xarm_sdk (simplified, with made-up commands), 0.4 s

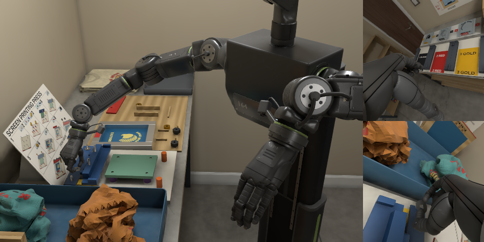R 451 -538 109, -1 1 -100, 91 41 0, 10, tips 14 23 91, 15 53 92, 5 38 53, -9 35 47, -18 35 43. L 502 284 492, 0 0 -100, -100 0 0, 81, tips 13 10 103, 18 -89 104, 3 -90 105, -11 -90 102, -24 -88 86. Base. Camera 958 614 962, -58 -66 -48, -74 67 -2
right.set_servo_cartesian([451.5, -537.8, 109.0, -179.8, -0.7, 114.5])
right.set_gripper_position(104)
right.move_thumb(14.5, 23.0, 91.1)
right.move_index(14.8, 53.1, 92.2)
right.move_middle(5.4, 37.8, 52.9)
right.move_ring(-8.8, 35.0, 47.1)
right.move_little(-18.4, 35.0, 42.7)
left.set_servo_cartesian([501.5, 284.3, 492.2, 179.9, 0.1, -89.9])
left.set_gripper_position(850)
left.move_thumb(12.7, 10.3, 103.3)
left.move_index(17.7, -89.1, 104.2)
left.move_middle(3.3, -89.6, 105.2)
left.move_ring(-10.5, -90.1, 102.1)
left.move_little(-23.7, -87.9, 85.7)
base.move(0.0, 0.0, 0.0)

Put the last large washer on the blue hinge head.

right.set_servo_cartesian([467.4, -562.6, 84.2, -180.1, 0.1, 104.6])
right.set_gripper_position(0)
right.move_thumb(15.1, 27.1, 88.8)
right.move_index(15.9, 46.3, 89.0)
right.move_middle(5.4, 37.8, 52.8)
right.move_ring(-9.0, 35.2, 47.0)
right.move_little(-18.0, 35.0, 42.6)
left.set_servo_cartesian([501.5, 284.4, 492.0, 179.9, 0.0, -89.9])
base.move(-0.1, -0.1, 0.0)
